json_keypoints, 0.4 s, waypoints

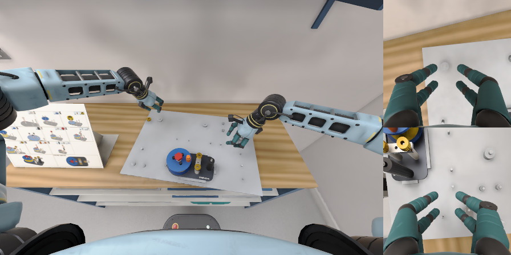R 446 -184 103, 7 32 -95, 98 -21 0, 30, tips 19 -24 131, 19 23 131, -19 23 131, -19 -23 131. L 616 189 144, 41 -11 -91, -26 -96 0, 35, tips 18 26 131, 19 -26 131, -19 -26 131, -19 26 131. Base. Head 0 52. Camera 130 -1 588, 62 0 -78, 0 -100 0
{"right": {"points": [437.6, -221.6, 216.4, 421.0, -178.3, 102.9, 470.3, -189.1, 102.7], "thumb": [18.7, -23.6, 131.3], "index": [18.6, 23.1, 131.0], "middle": [-18.6, 23.1, 130.8], "ring": [-18.6, -23.0, 131.0]}, "left": {"points": [566.5, 201.5, 253.1, 608.3, 161.9, 144.2, 622.9, 215.2, 144.5], "thumb": [18.5, 25.8, 130.9], "index": [18.6, -25.7, 130.9], "middle": [-18.6, -25.8, 131.1], "ring": [-18.6, 25.8, 131.1]}, "base": [0.0, 0.0, 0.000], "head": [0.001, 0.899]}

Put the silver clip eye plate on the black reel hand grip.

{"right": {"points": [496.2, -284.0, 169.4, 478.3, -228.7, 61.2, 530.0, -236.5, 61.3], "thumb": [18.7, -24.0, 131.4], "index": [18.6, 23.6, 131.1], "middle": [-18.6, 24.2, 131.1], "ring": [-18.6, -24.5, 131.2]}, "left": {"points": [566.7, 201.5, 253.1, 608.5, 161.9, 144.2, 623.1, 215.3, 144.5], "thumb": [18.5, 25.7, 130.9], "index": [18.6, -25.5, 130.9], "middle": [-18.6, -26.2, 130.9], "ring": [-18.6, 26.5, 130.9]}, "base": [0.0, 0.0, -0.001]}
